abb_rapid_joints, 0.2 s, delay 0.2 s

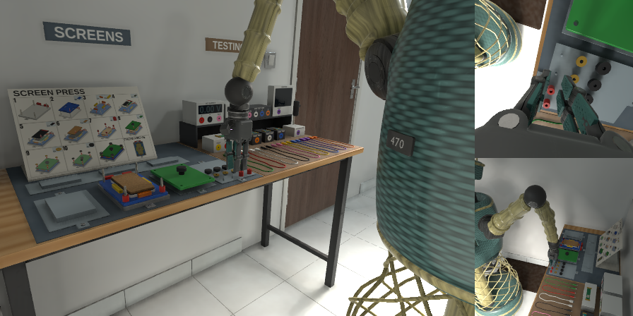R joints 163 40 -34 136 -76 -21 -8, 387 -520 45, 0 1 -100, 57 -82 0, 23. Torso joints 621. Base. Camera 487 412 349, -10 -95 -29, -99 10 3
MoveAbsJ [163.3,40.2,-34.2,136.1,-75.7,-20.8,-7.7], vmax, fine, tool0;
g_MoveTo 23.1;
Set_torso [621.2];
Set_base [0.0,0.0,0.0];

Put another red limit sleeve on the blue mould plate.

MoveAbsJ [163.1,39.8,-34.4,136.1,-75.3,-20.5,-8.4], vmax, fine, tool0;
